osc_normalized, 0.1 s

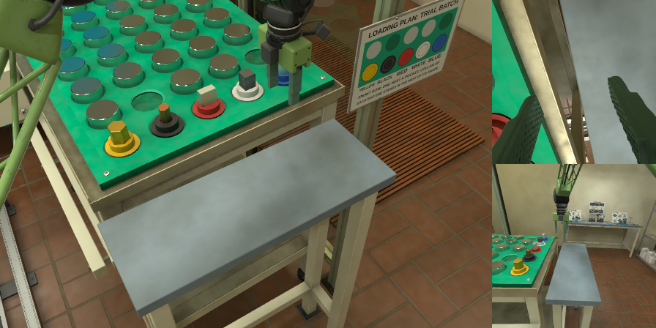R 959 -87 145, 1 0 -100, -40 -92 0, 62. Base. Camera 265 -464 755, 57 39 -72, 54 -84 -4

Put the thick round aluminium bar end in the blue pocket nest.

[0.000, 0.000, 0.000, 0.000, 0.000, 0.000, -0.19, 0.000, 0.000, 0.000]
